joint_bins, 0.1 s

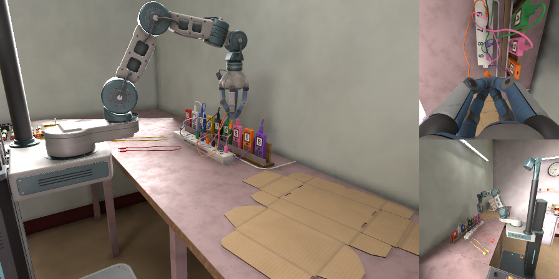R joints -2 19 20 89 0 71 29, 617 -112 200, 1 0 -100, 70 -72 0, 0, tips 0 -9 161, 11 0 160, 0 10 160, -10 0 161. Torso joints 574. Base. Camera -42 -921 416, 54 79 -30, 83 -56 1

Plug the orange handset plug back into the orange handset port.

128 129 125 131 128 128 127 0 128 128 128 128 128 128 128 128 128 128 128 128 128 128 128 128
